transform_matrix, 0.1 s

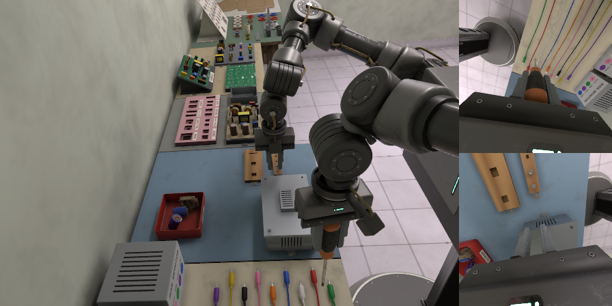R 490 -190 104, 0 0 -100, -100 -1 0, 20. L 420 224 271, 0 0 -100, 98 18 0, 29. Camera 528 615 782, 9 -79 -61, -99 -4 -10
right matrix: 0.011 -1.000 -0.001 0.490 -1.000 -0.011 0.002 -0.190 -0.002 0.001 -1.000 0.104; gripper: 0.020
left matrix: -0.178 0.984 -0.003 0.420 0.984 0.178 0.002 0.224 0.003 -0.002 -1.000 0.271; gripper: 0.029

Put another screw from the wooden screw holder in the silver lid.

right matrix: 0.011 -1.000 -0.003 0.483 -1.000 -0.011 -0.002 -0.245 0.002 0.003 -1.000 0.102
left matrix: -0.179 0.984 -0.003 0.420 0.984 0.179 0.003 0.224 0.004 -0.002 -1.000 0.272; gripper: 0.000
